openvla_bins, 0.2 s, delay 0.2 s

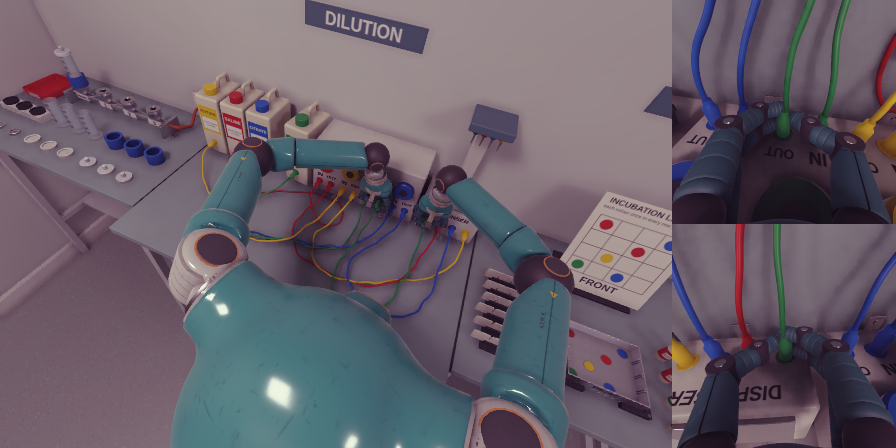R 274 -2 992, -1 44 90, -91 -37 17, 3, tips 0 -12 143, 12 1 143, -12 14 145. L 129 -57 1025, 12 48 87, -92 -26 28, 5, tips 0 13 142, 12 -5 145, -12 -13 147. Base. Camera 784, 8 -64 -76

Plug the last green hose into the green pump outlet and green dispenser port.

126 129 120 128 128 128 57 128 127 128 128 130 128 128 129 128 126 129 120 128 128 128 56 128 130 129 128 127 128 128 128 128 128 128 128
